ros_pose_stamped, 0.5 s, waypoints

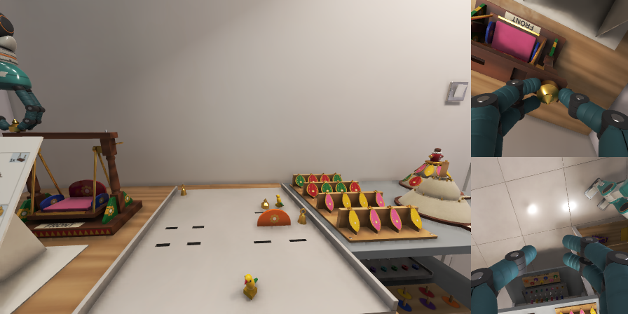R 363 -407 328, 1 1 -100, -65 76 0, 29, tips 0 -24 145, 12 23 146, -12 23 147. L 52 775 288, 0 0 -100, -94 34 0, 19, tips 0 19 145, 12 -18 147, -12 -18 146. Base. Head 46 11. Camera 173 67 285, 68 70 -20, 72 -70 0
right_pose: {position: {x: 0.3626, y: -0.4071, z: 0.3276}, orientation: {x: -0.345, y: 0.938, z: 0.004, w: 0.008}}
right_gripper: {position: 0.0294}
right_thumb: {thumb_x: 0.0000, thumb_y: -0.0237, thumb_z: 0.1453}
right_index: {index_x: 0.0115, index_y: 0.0227, index_z: 0.1463}
right_middle: {middle_x: -0.0115, middle_y: 0.0229, middle_z: 0.1467}
left_pose: {position: {x: 0.0519, y: 0.7745, z: 0.2883}, orientation: {x: 0.574, y: -0.819, z: 0.002, w: 0.001}}
left_gripper: {position: 0.0191}
left_thumb: {thumb_x: 0.0000, thumb_y: 0.0186, thumb_z: 0.1450}
left_index: {index_x: 0.0115, index_y: -0.0177, index_z: 0.1465}
left_middle: {middle_x: -0.0115, middle_y: -0.0175, middle_z: 0.1463}
base: {forward: 0.0000, left: 0.0000, turn_left: 0.000}
head: {pan: 0.799, tilt: 0.200}

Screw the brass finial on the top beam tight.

right_pose: {position: {x: 0.3625, y: -0.4069, z: 0.3274}, orientation: {x: -0.345, y: 0.938, z: 0.004, w: 0.008}}
right_gripper: {position: 0.0298}
right_thumb: {thumb_x: 0.0000, thumb_y: -0.0239, thumb_z: 0.1456}
right_index: {index_x: 0.0115, index_y: 0.0230, index_z: 0.1464}
right_middle: {middle_x: -0.0115, middle_y: 0.0233, middle_z: 0.1468}
left_pose: {position: {x: 0.0532, y: 0.7759, z: 0.2874}, orientation: {x: 0.015, y: -1.000, z: 0.002, w: 0.001}}
left_gripper: {position: 0.0015}
left_thumb: {thumb_x: 0.0000, thumb_y: -0.0005, thumb_z: 0.1366}
left_index: {index_x: 0.0115, index_y: -0.0007, index_z: 0.1402}
left_middle: {middle_x: -0.0115, middle_y: -0.0026, middle_z: 0.1409}
base: {forward: 0.0001, left: 0.0000, turn_left: 0.000}
head: {pan: 0.796, tilt: 0.200}
